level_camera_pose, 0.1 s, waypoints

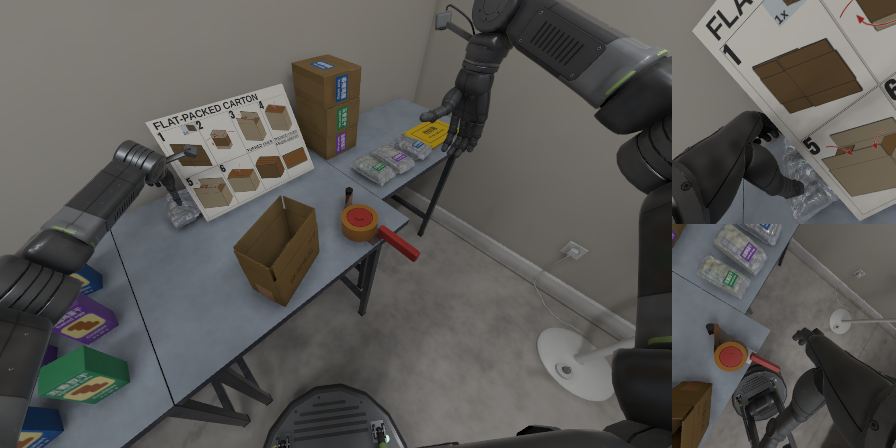R 206 272 472, -54 75 -39, 61 67 43, 96, tips 15 -36 106, 21 130 107, 4 130 108, -12 130 104, -31 125 84. L -482 485 555, -9 99 11, 61 14 -78, 81, tips 14 1 124, 21 -94 126, 4 -95 125, -13 -95 122, -27 -92 108. Base. Head -6 46. Camera 1372, 0 75 66, 100 -1 0
R551568368446575461561567543096t500500500i500500500m500500500r500500500l500500500 L380621389491599511561514422081t500500500i500500500m500500500r500500500l500500500 B500500500 E500500

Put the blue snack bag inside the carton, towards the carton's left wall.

Rt499500500 L379626389492599511561514422080i500501500l499496498 E498500
